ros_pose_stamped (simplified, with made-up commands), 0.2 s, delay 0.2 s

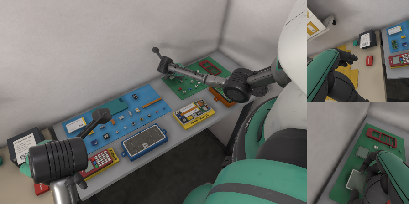R 536 -433 23, 31 -14 -94, -41 -91 0, 24, tips 17 19 107, 17 73 108, 6 44 64, -10 41 57, -22 41 52. L 416 274 340, 0 0 -100, -100 0 0, 96, tips 15 12 123, 21 -106 124, 4 -106 125, -12 -107 122, -28 -104 102. Base. Camera 116 328 812, 39 -53 -75, -83 -56 -3
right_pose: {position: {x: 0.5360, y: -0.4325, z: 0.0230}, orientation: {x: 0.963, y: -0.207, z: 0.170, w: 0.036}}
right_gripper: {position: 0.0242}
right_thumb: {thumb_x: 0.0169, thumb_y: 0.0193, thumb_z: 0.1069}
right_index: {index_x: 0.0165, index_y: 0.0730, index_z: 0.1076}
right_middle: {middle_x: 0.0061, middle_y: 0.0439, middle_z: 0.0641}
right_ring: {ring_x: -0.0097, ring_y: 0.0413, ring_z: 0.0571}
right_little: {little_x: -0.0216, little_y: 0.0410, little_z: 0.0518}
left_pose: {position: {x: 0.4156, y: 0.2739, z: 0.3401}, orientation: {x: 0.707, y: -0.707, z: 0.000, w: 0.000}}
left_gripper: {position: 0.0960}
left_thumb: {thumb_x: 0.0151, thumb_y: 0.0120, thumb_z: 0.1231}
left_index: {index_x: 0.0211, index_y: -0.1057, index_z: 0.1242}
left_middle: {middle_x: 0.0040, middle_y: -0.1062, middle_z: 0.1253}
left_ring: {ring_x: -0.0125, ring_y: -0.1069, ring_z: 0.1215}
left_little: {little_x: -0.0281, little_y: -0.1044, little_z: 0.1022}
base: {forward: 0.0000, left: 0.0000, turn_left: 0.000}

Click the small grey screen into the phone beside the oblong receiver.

right_pose: {position: {x: 0.4382, y: -0.4514, z: 0.0436}, orientation: {x: 0.962, y: -0.211, z: 0.171, w: 0.037}}
right_gripper: {position: 0.0099}
right_thumb: {thumb_x: 0.0161, thumb_y: 0.0251, thumb_z: 0.1054}
right_index: {index_x: 0.0175, index_y: 0.0662, index_z: 0.1055}
right_middle: {middle_x: 0.0061, middle_y: 0.0447, middle_z: 0.0636}
right_ring: {ring_x: -0.0106, ring_y: 0.0427, ring_z: 0.0554}
right_little: {little_x: -0.0217, little_y: 0.0422, little_z: 0.0512}
left_pose: {position: {x: 0.4149, y: 0.2737, z: 0.3404}, orientation: {x: 0.707, y: -0.707, z: 0.000, w: 0.000}}
